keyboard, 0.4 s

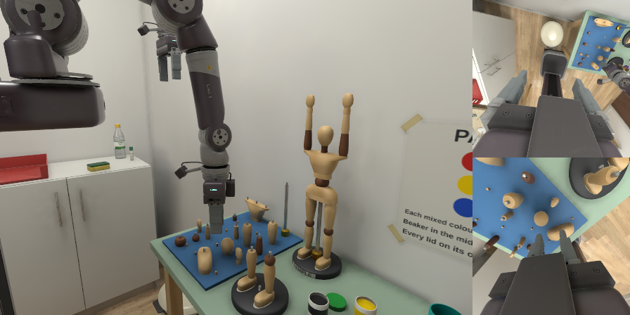R -49 296 584, 1 100 -1, -2 -1 -100, 33. L -228 -90 910, 0 100 0, 61 0 -79, 94. Base. Camera 400, 0 21 98, 100 0 0

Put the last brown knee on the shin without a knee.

R> a56 f25 w71 q21
